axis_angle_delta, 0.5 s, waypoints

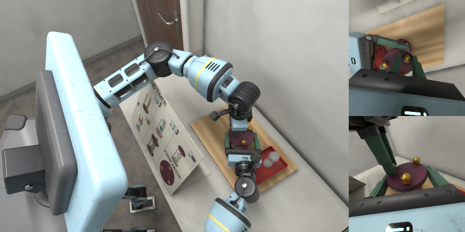R 613 188 133, 16 98 -14, 99 -17 -1, 95. L 584 209 163, -1 0 -100, 11 99 0, 26. Base. Camera 402 -124 886, -4 50 -86, 99 -9 -10

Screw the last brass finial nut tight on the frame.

right position: 0.0 0.0 0.0; gripper: 8.4
left position: 0.0 0.1 0.1; rotation: 0.01 0.00 1.00 65.2
